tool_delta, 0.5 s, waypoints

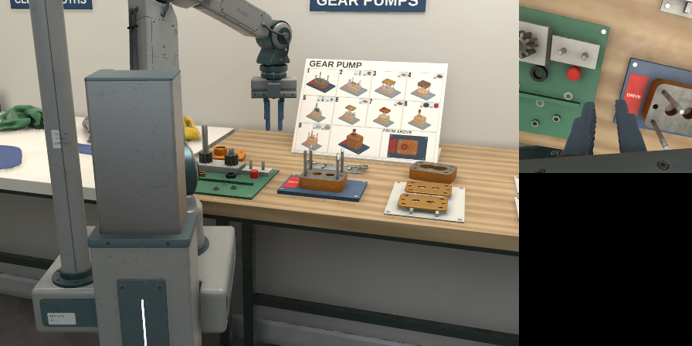R 34 350 1470, 0 100 0, 100 0 -2, 19. Camera 492, 0 31 95, 100 1 0

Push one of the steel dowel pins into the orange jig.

R540473578500501500500
